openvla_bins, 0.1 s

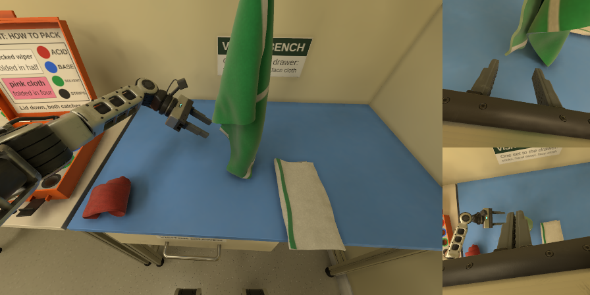R 63 -330 199, 3 13 99, 100 -5 -2, 2. L -50 -66 583, 82 45 36, -12 74 -67, 54. Base. Head 0 48. Camera 1293, 0 -67 -74

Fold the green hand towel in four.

128 128 128 128 128 128 10 138 128 130 129 130 129 125 128 128 128 128 128
